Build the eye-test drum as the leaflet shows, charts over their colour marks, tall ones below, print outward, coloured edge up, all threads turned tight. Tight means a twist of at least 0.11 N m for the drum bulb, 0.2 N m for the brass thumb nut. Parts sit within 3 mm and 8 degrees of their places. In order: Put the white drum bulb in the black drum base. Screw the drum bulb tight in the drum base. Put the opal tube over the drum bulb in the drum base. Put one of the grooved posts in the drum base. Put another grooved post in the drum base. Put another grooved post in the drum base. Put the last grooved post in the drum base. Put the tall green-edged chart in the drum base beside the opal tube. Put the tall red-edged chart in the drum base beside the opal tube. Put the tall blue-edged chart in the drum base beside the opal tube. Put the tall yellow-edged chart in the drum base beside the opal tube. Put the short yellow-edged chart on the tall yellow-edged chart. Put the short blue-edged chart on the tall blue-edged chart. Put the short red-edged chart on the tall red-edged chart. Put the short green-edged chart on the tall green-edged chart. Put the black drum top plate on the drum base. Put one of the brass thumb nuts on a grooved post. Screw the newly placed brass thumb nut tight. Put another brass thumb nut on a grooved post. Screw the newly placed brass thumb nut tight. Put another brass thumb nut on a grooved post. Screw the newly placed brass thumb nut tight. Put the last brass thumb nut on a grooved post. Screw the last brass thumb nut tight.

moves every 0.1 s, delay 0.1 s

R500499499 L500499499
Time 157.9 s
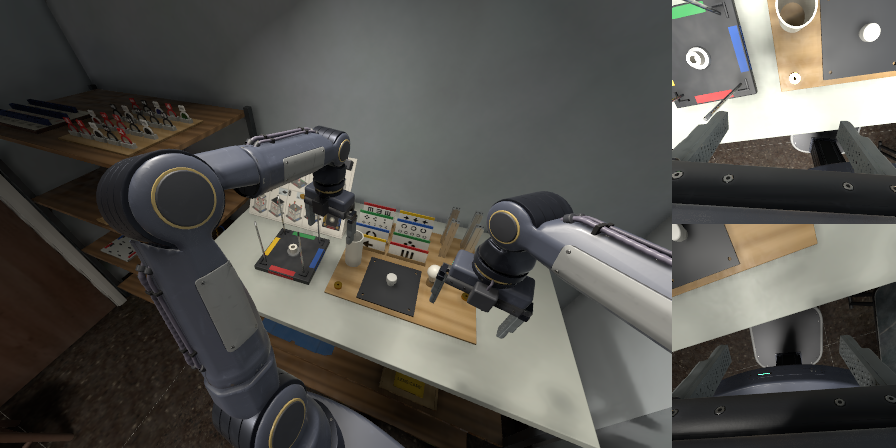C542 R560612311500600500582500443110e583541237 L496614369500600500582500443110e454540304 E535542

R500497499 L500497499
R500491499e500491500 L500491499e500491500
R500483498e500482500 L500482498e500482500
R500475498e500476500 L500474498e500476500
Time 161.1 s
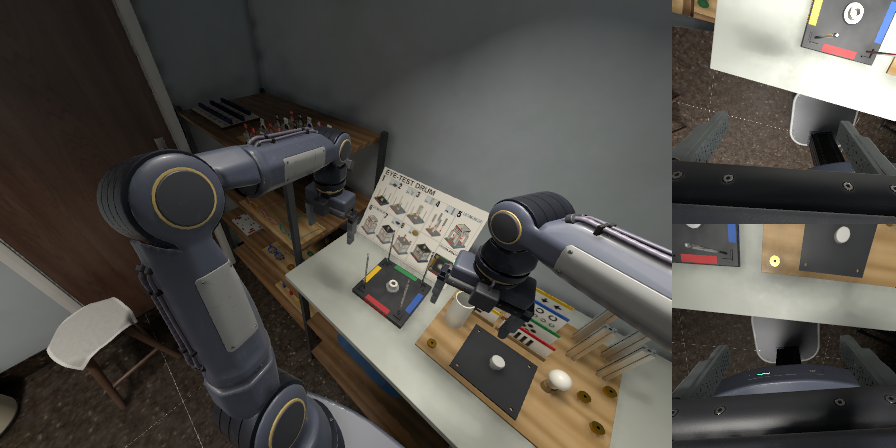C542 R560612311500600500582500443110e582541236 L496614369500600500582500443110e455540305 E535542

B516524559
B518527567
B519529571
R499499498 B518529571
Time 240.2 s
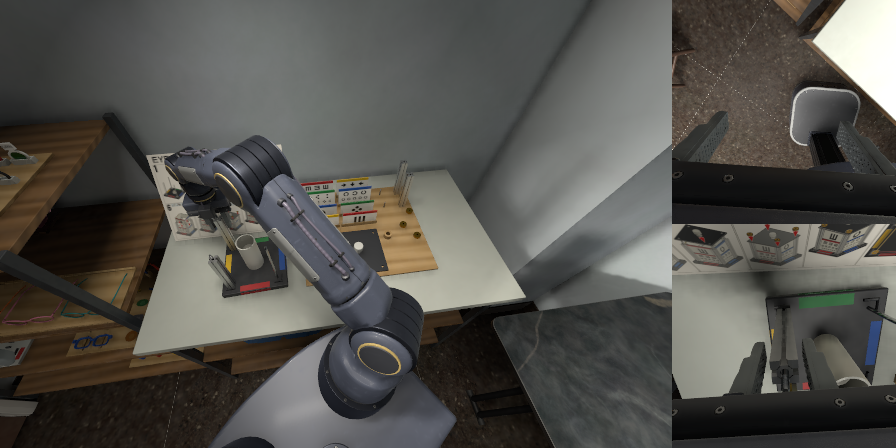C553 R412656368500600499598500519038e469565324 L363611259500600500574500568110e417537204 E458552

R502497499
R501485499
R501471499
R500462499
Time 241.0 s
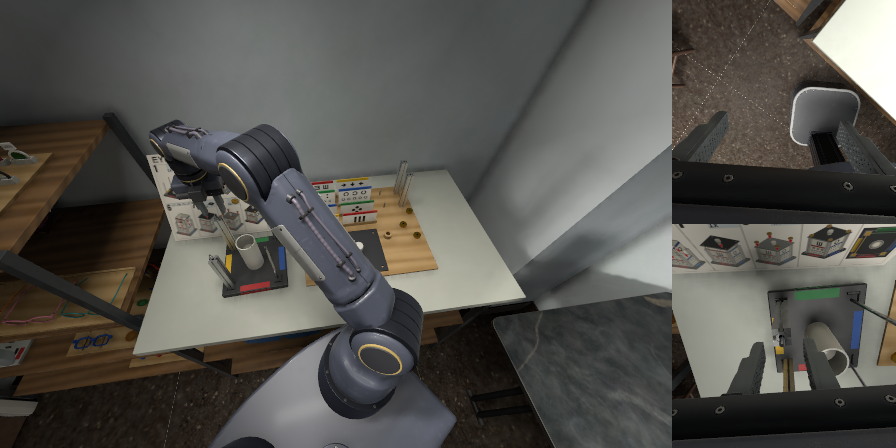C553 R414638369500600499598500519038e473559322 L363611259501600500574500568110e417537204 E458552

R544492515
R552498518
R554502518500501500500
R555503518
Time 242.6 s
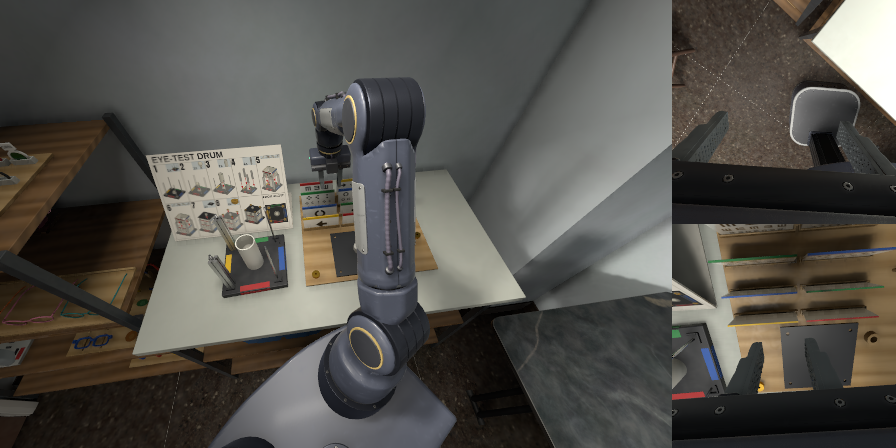C553 R498640398500600500599500516041e515546330 L363611259500600500574500568110e417537204 E458552

R555503518500501500500
R554503518
R555503518
R554503517
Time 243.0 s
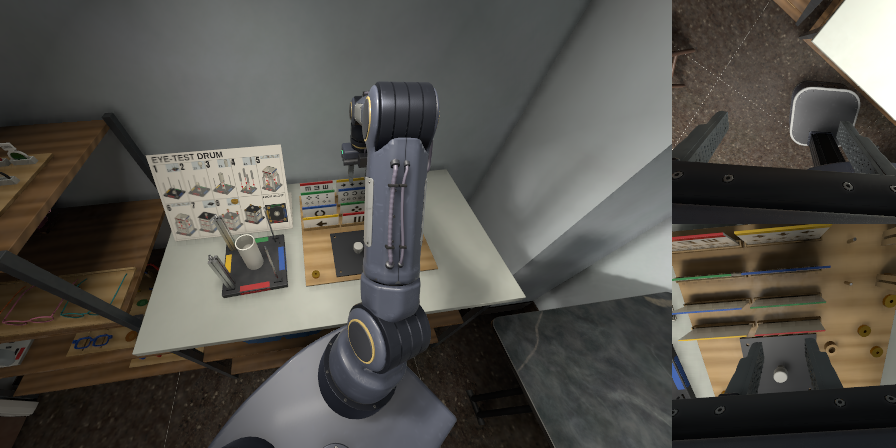C553 R521642406500600500599500515041e522549334 L363611259500600500574500568110e417537204 E458552

R554503517
R554503518501501500500
R554503518
R554503518
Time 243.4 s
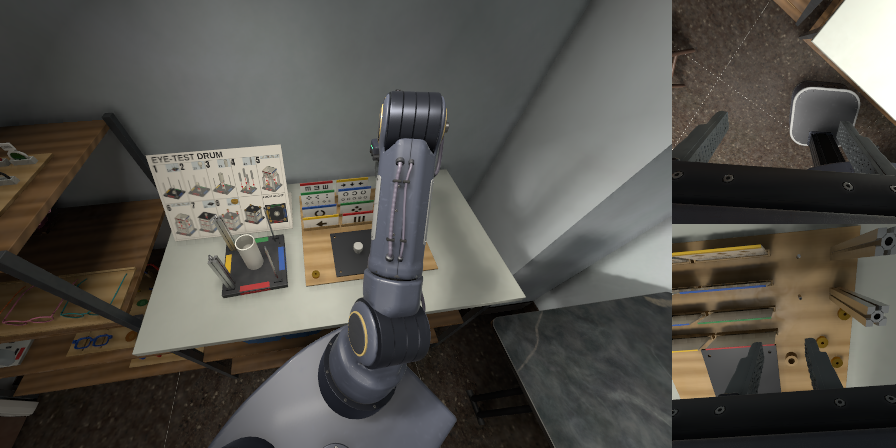C553 R543643413499600500599501515041e529555341 L363611259500600500574500568110e416537204 E458552

R551503516
R543502513
R530502509
R515500505
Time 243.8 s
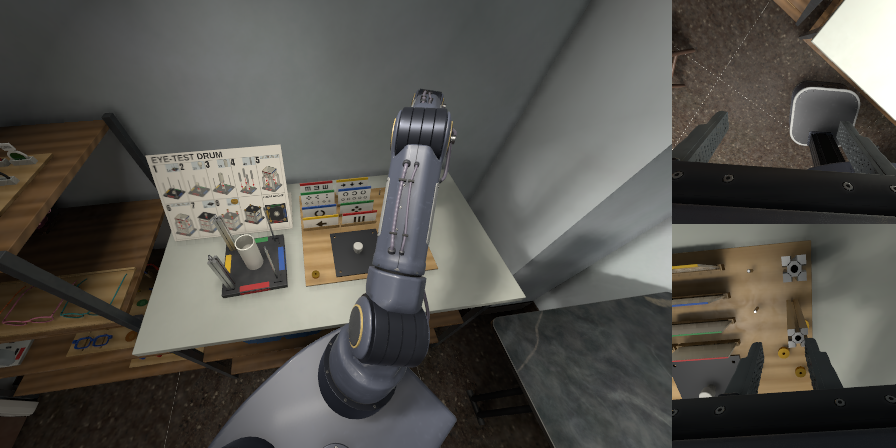C553 R562645420499600500599501515041e536565348 L363611259500600500574500568110e416537204 E458552

hold
hold
R500499498
hold
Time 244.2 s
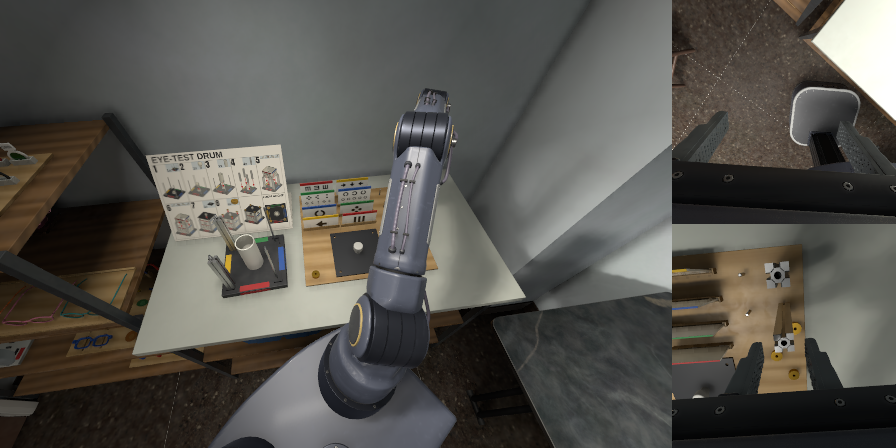C553 R564645421499600500599500515041e538567349 L363611259500600500574500568110e416537204 E458552

R501501499
R500508499
R500516498
R500523498
R500524498
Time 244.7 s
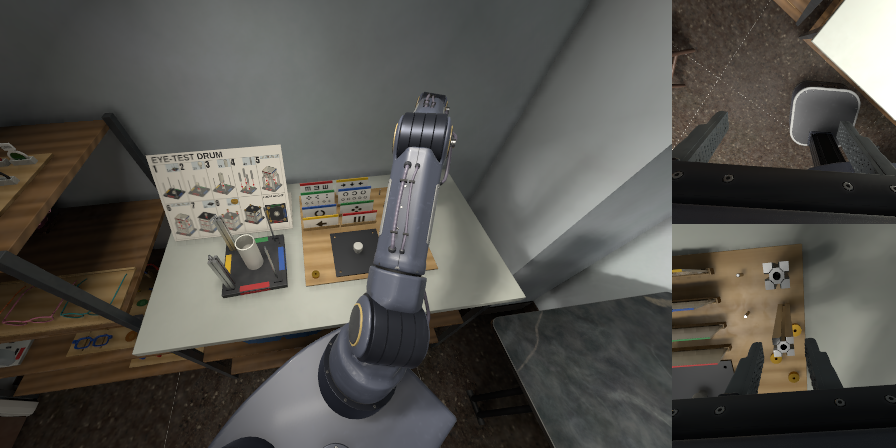C553 R564649421500600500599500515041e538568350 L363611259500600500574500568110e416537204 E458552

R500520498
R500515498500500500471
R500508499
R500504499
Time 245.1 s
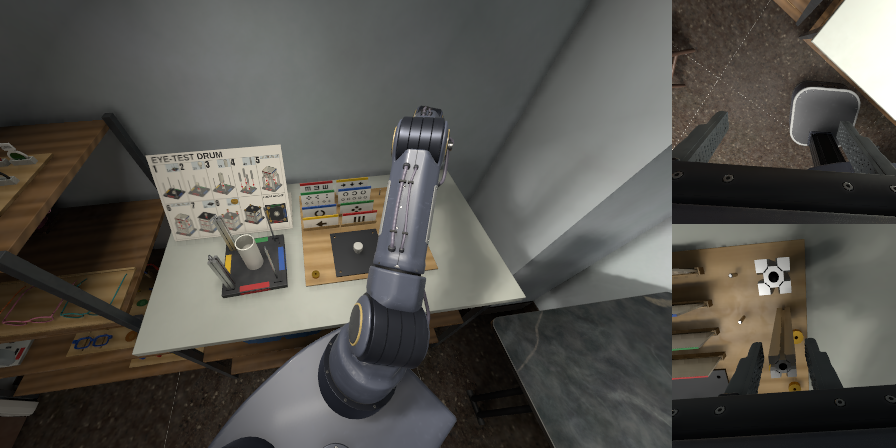C553 R565657421500600500599500515041e539571352 L363611259500600500574500568110e416537204 E458552

hold
hold
hold
hold
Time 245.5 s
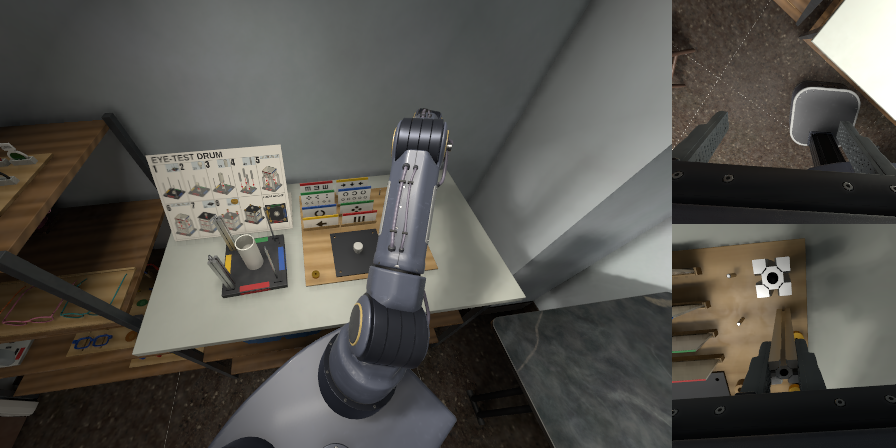C553 R565659421500600500599500515022e539572352 L363611259500600500574500568110e416537204 E458552

hold
R500484499
R500469499
R500459498
R498462497
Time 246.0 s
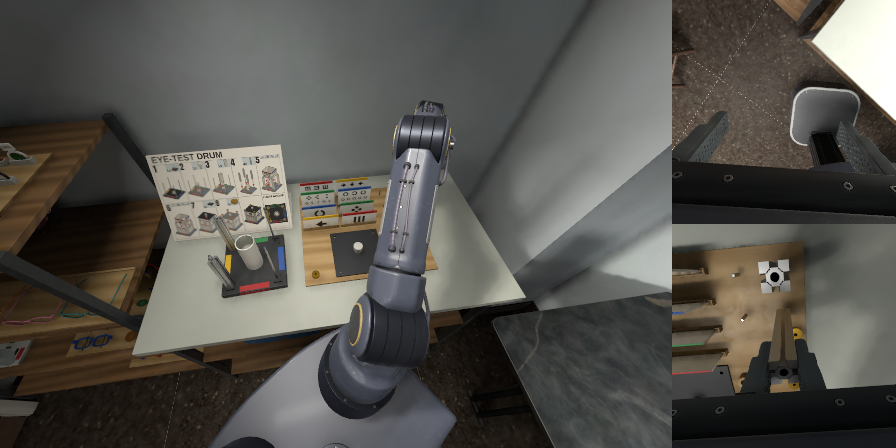C553 R564651421500600500599500515022e539570351 L363611259500600500574500568110e416537204 E458552

R489464491
R478469483e485473482
R466475474e481466475
R458478468e483464469
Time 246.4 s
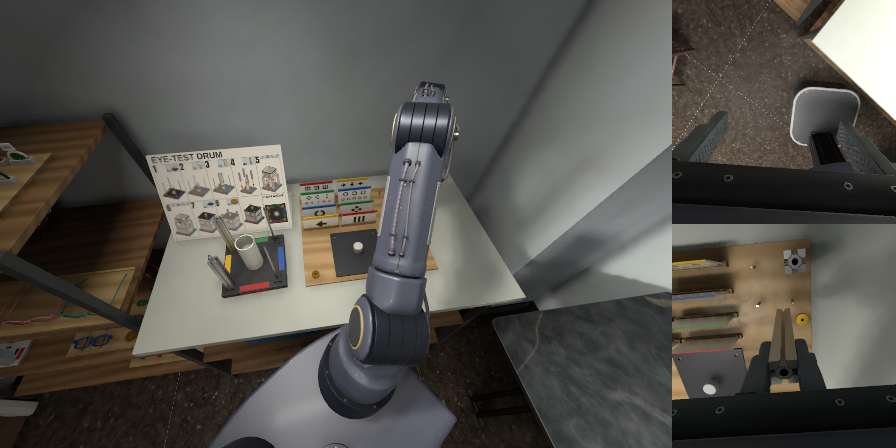C553 R559638416500600500599500515022e536561345 L363610259500600500574500568110e416537204 E458552

R454480465e488465465
R453482465
R454484466499499500500
R454484466
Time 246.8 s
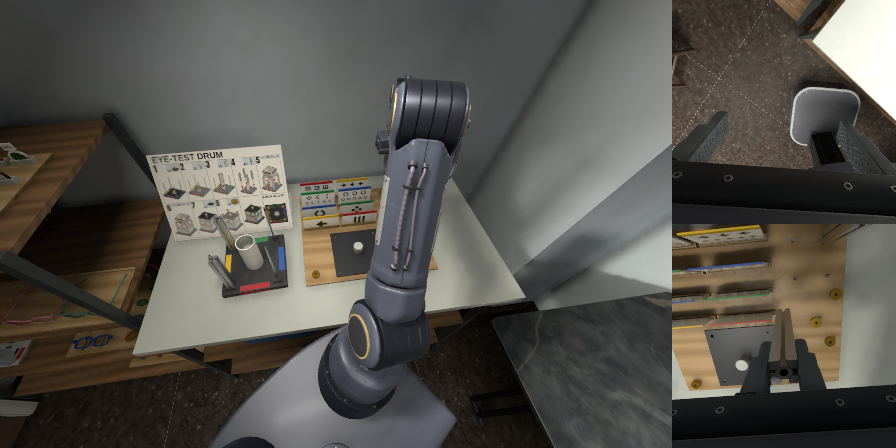C553 R540631403500600501599500515022e531547331 L363611259500600500574500568110e416537204 E458552

R453483465
R453483465
R454483465500499500500
R453483465
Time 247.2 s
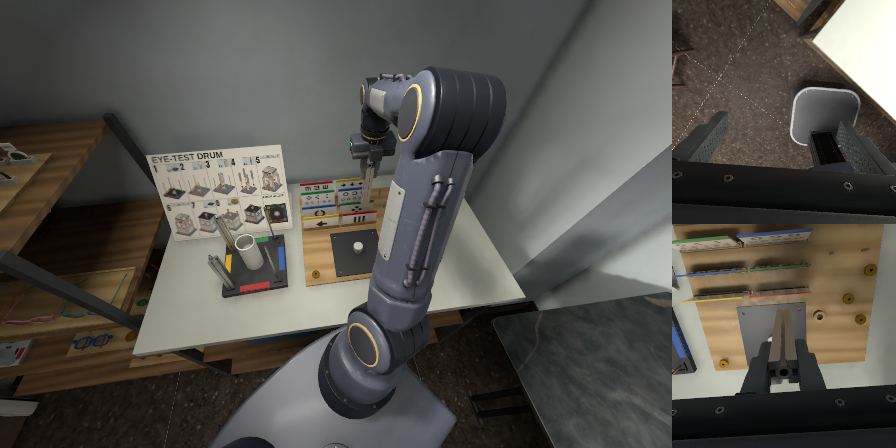C553 R521624389500600500599500515022e531539318 L363611259500600500574500568110e416537204 E458552

R453483466
R454484466499499501500
R454484466
R454484466
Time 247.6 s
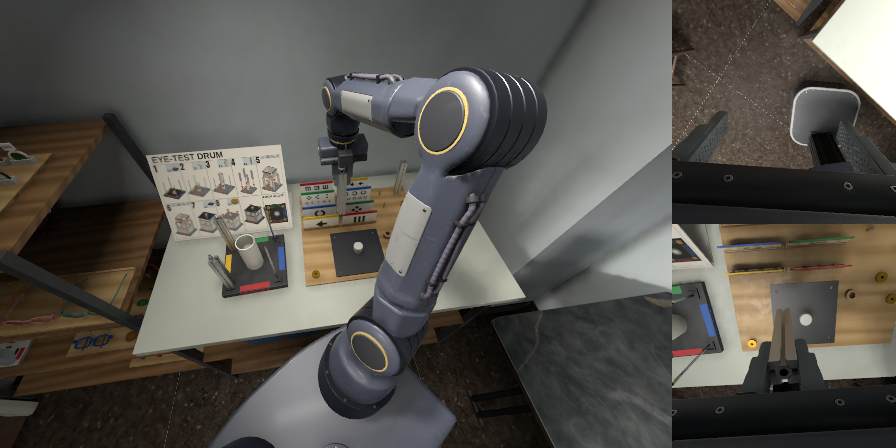C553 R501618375500600500599500517022e535536309 L363611259500600500574500568110e416537204 E458552

R454484466
R454483465500499500500
R455484466
R453484465500499501500
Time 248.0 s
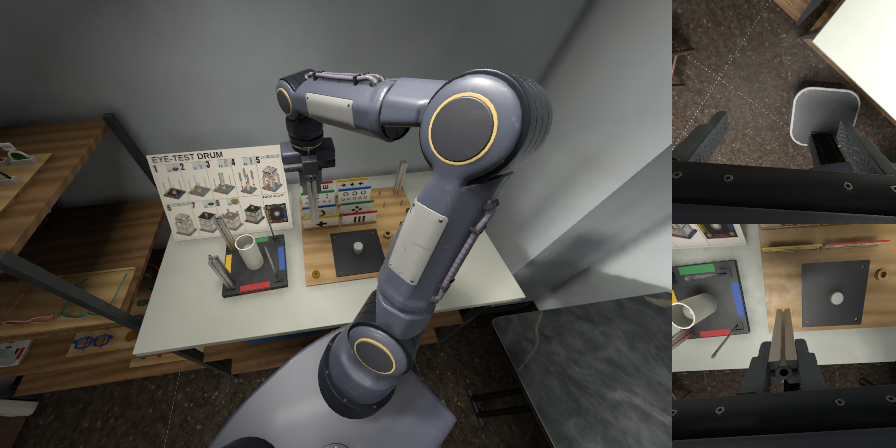C553 R482611361500600500598500518022e536535306 L363611259500600500574500568110e416537204 E458552

R453484465
R455485467
R458489469
R463495472
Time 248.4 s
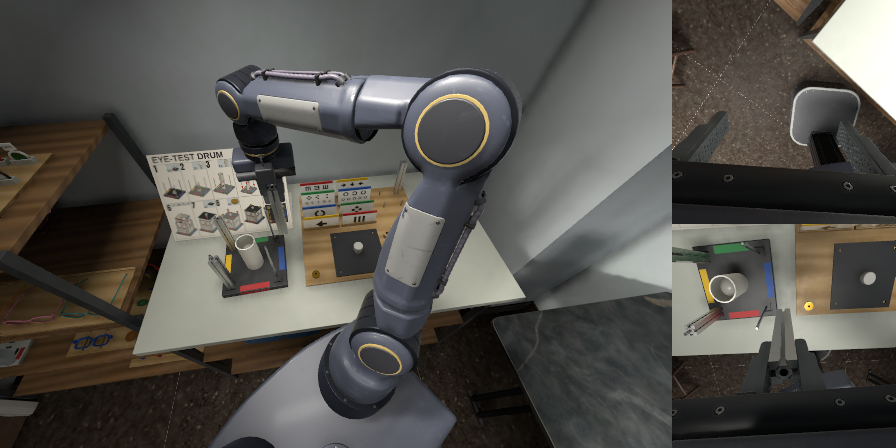C553 R463605348500600500598500518022e530534307 L363611259500600500574500568110e417537204 E458552

R474504479
R485510487
R495509495
hold
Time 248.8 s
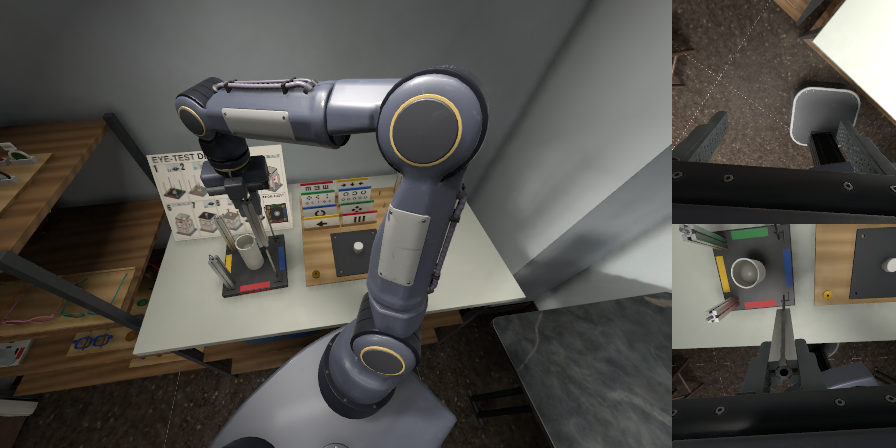C553 R453608340500600500598500518022e524534308 L363611259500600500574500568110e417537204 E458552

hold
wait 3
R502500501
hold
hold
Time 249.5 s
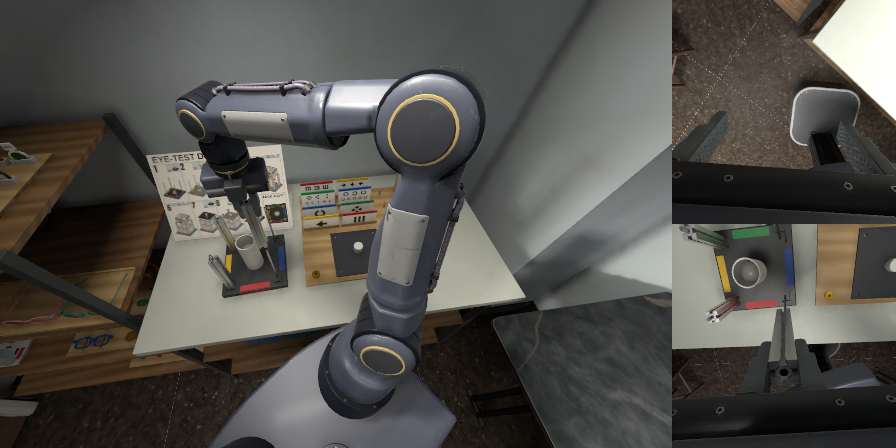C553 R453608341499600500598501518022e523534308 L363611259500600500574500568110e417537204 E458552

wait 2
R502500499
R502502499
R502503499
R502504499
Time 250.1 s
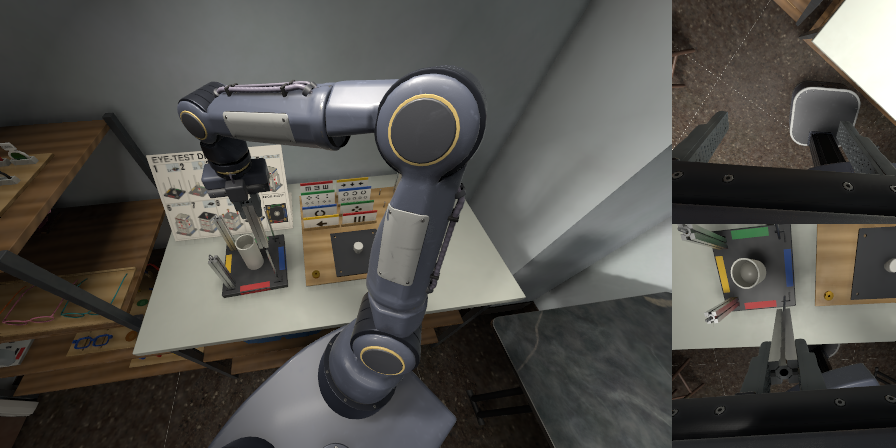C553 R453609341499600500598501518022e524534308 L363611259500600500574500568110e417537204 E458552

R502504500
R501504500
R501503498
R501504497501499500500
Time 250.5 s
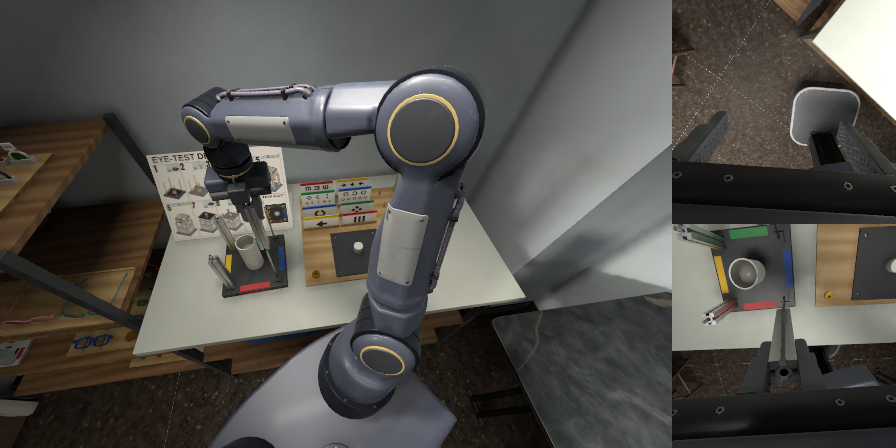C553 R454611341499600500598501518022e523534308 L363611259500600500574500568110e417537204 E458552

R502504496503499501500
R502504496
R502503496
R501504498501500500500
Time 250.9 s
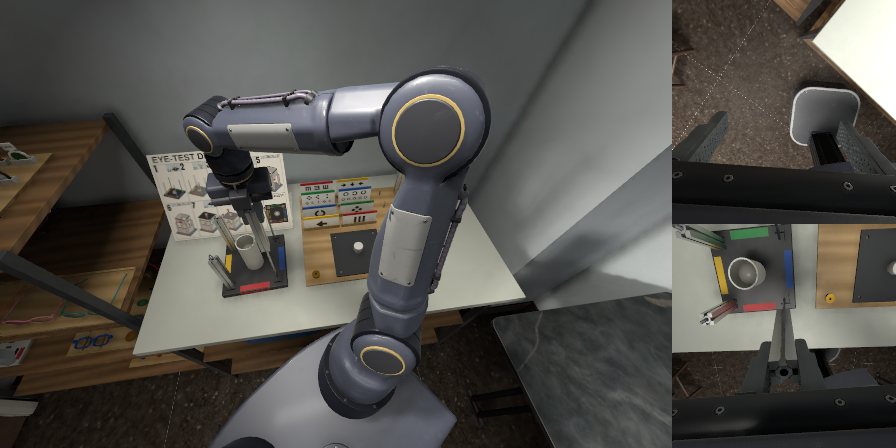C553 R454613340499600503598501519022e524534308 L363611259500600500574500568110e417537204 E458552

R501505498
R501506499
R501504499
hold
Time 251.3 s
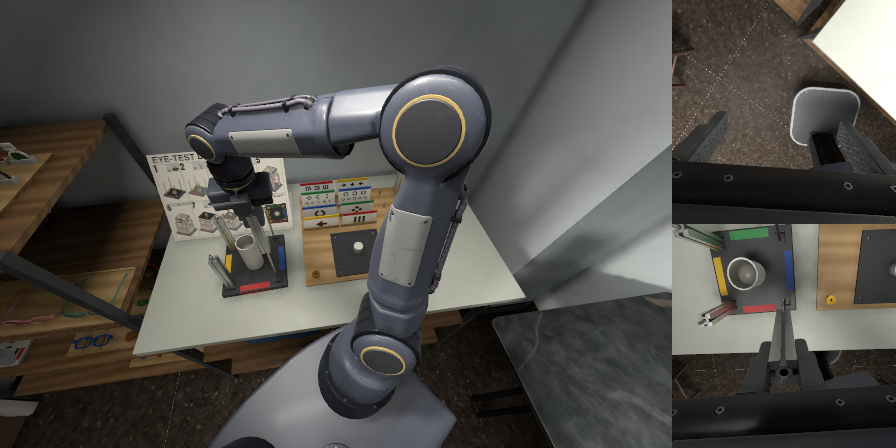C553 R454615339499600504598501519022e524534308 L363611259500600500574500568110e417537204 E458552

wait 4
R501499498
hold
hold
R501500499498500500500
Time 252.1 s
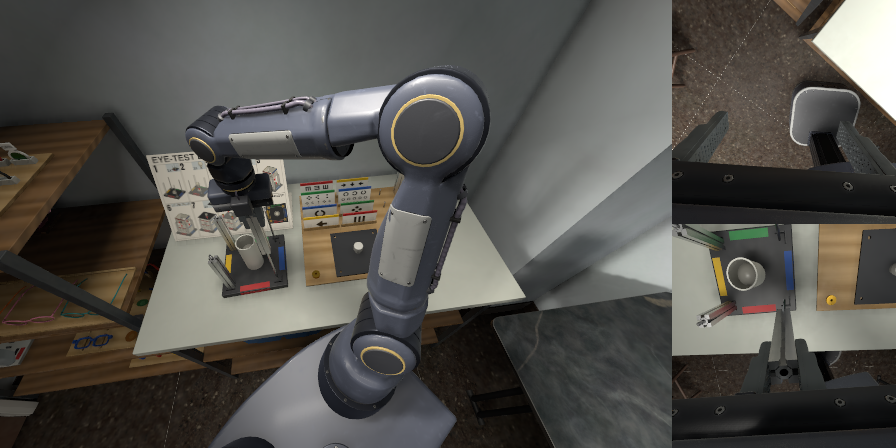C553 R454615339499600504598500519022e524534308 L363611259500600500574500568110e417537204 E458552

R501508501497500499500
R500518504496500499500
R500530503496500499500
R501537502
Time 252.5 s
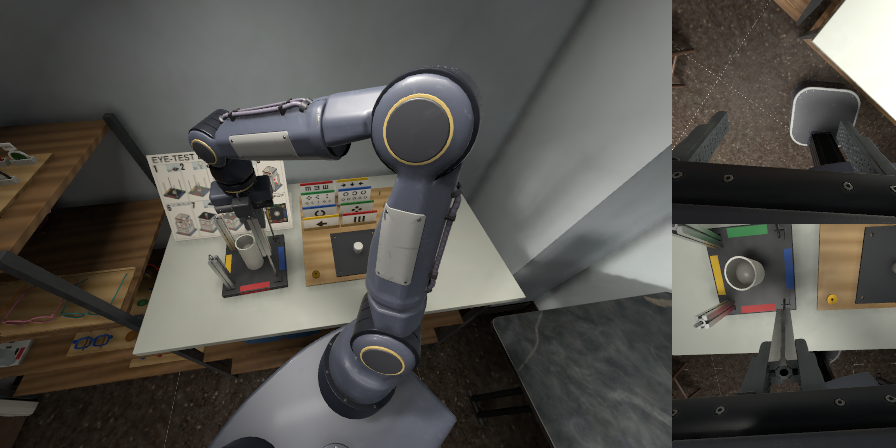C553 R454619340499600501598500519022e522535309 L363611259500600500574500568110e417537204 E458552

R501542500
R501545499
R501545499
R501544500
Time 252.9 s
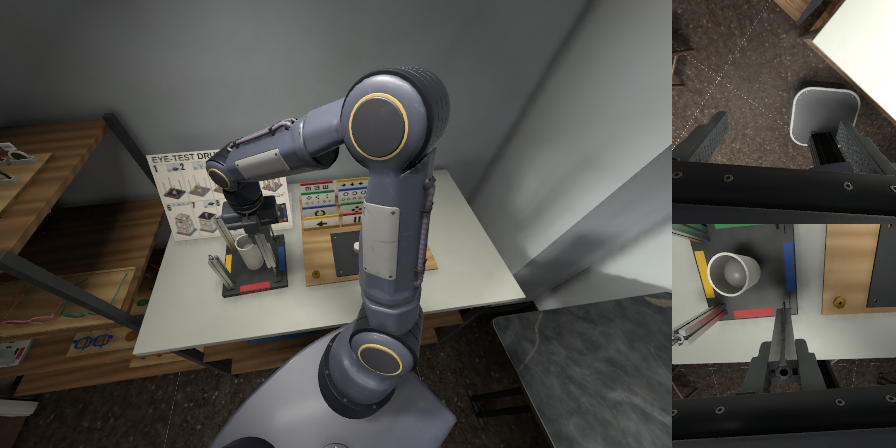C553 R453636340500600499598500519022e515537313 L363611259500600500574500568110e417537204 E458552

R501537500
R501532499
R501522499
R501513499
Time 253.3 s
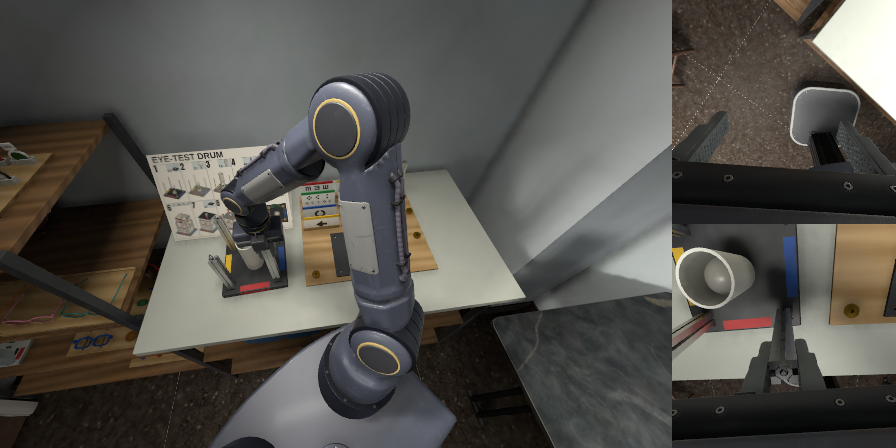C553 R453652340500600499598500519022e506540318 L363611259500600500574500568110e417537204 E458552

R501505499
hold
hold
R501501500500500500516
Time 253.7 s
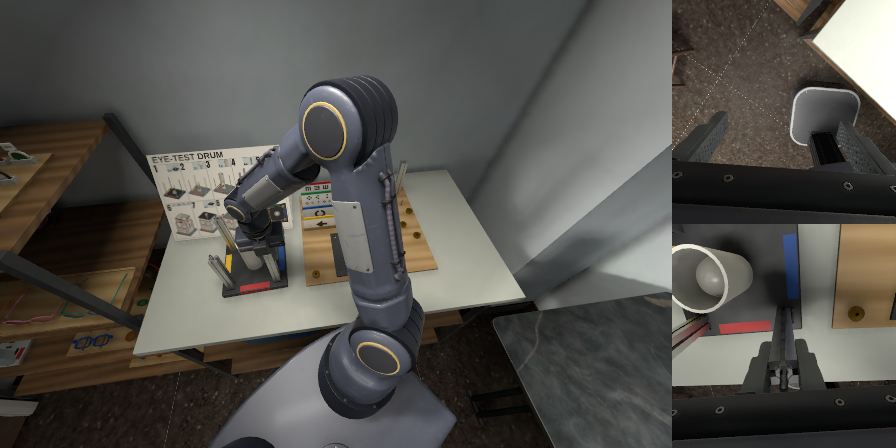C553 R453656340500600500598500519022e504541319 L363611259500600500574500568110e417537204 E458552

hold
hold
hold
hold
hold
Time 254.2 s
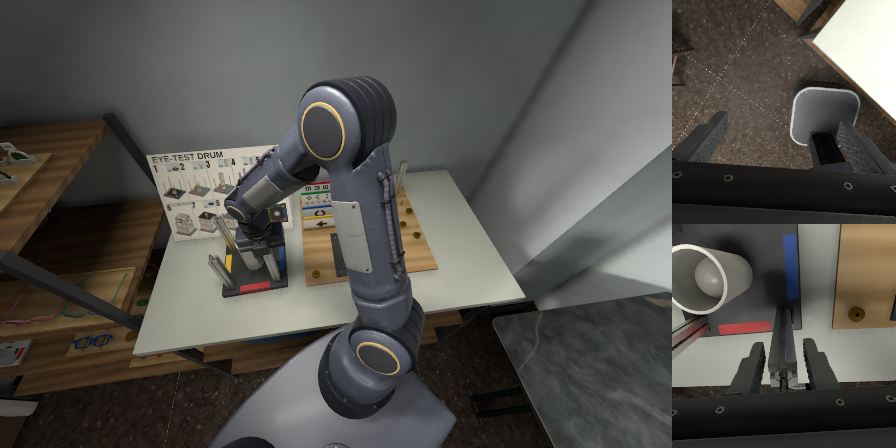C553 R454656340500600500598500519038e503541319 L363611259500600500574500568110e417537204 E458552

R501496499
R501485499
R501473500
R501463500
R501460500
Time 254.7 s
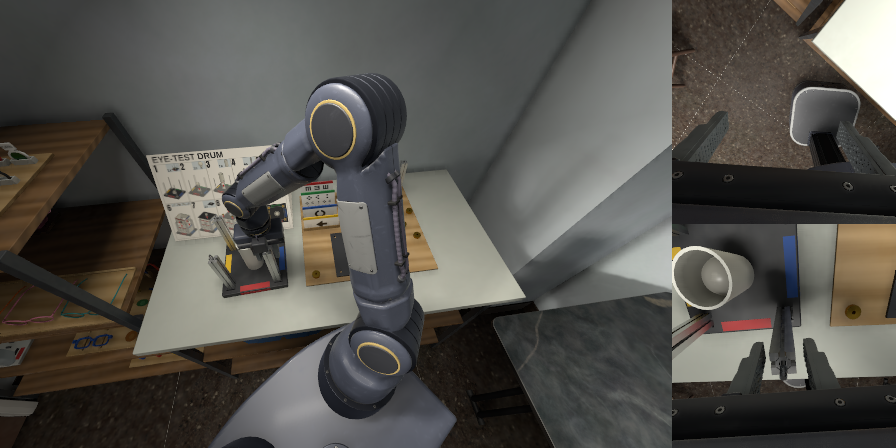C553 R454651340500600500598500519038e507539317 L363611259500600500574500568110e417537204 E458552

R505467503
R511476509500500500503
R522485519
R532491528501501500500
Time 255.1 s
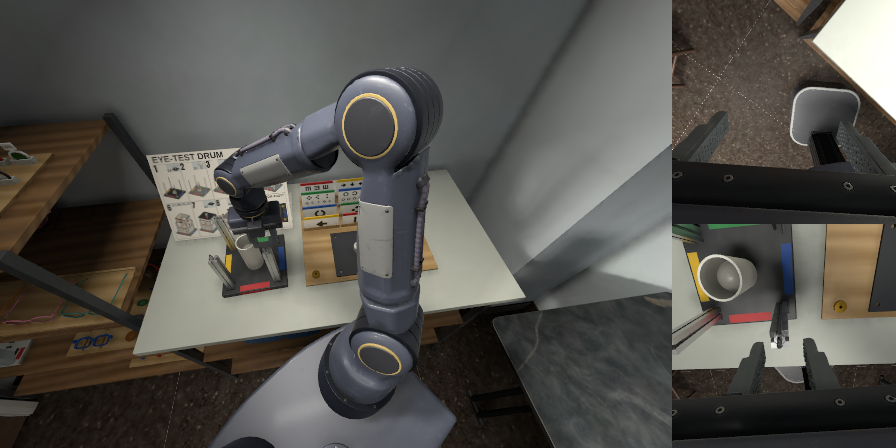C553 R455638342500600500598500519038e515537313 L363611259500600500574500568110e417537204 E458552

R540498534
R542502536502500500500
R543504538
R543504538502501500500
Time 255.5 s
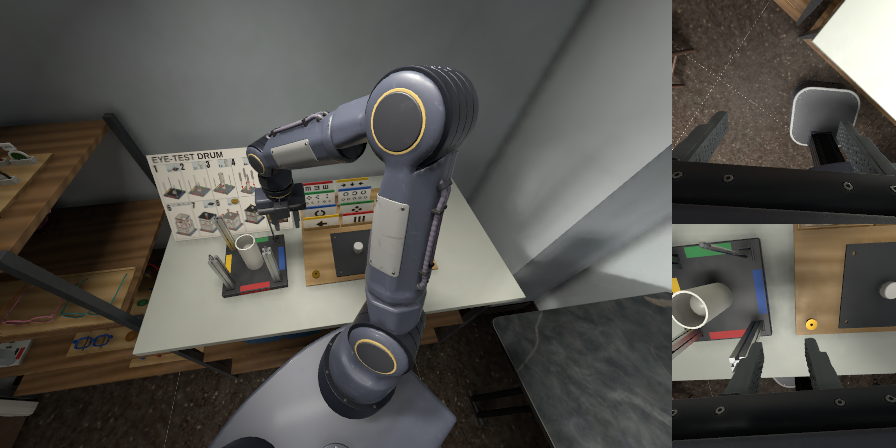C553 R470636355499600501598500518041e523536314 L363611259500600500574500568110e417537204 E458552

R543503538502501500500
R543503537503501500500
R542504537503501500500
R542504538503501501500
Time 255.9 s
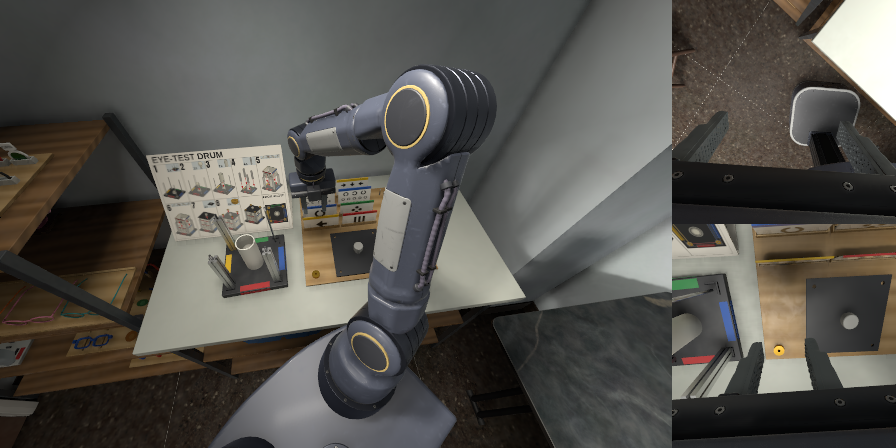C553 R487638371499600504598500518041e527537315 L363611259500600500574500568110e417537204 E458552

R542503538
R544503538503500500500
R542503536503500500500
R543504537503501500500
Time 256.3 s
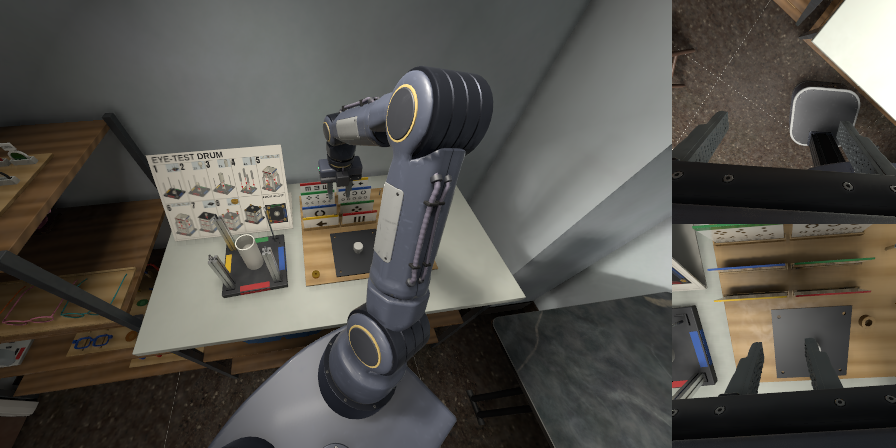C553 R504639387498600507599501517041e529540320 L363611259500600500574500568110e416537204 E458552

R542504537502501500500
R542503537503501500500
R542503537503501500500
R542503537503501500500
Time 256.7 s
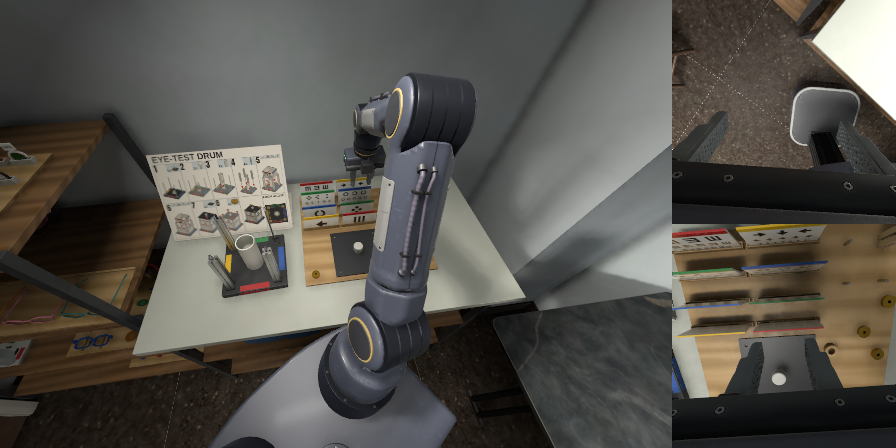C553 R521641402498599510599500516041e529545328 L363611259500600500574500568110e417537204 E458552

R542503537
R542503537503500500500
R541503536503501500500
R541503536
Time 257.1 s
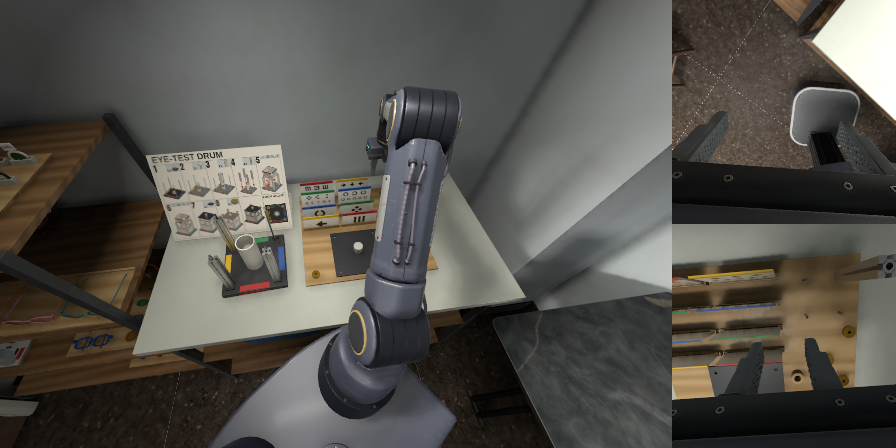C553 R539643418498599513599500515041e532554339 L363611259500600500574500568110e416537204 E458552

R542503537502500500500
R541504535502500500500
R533502529
R525501522
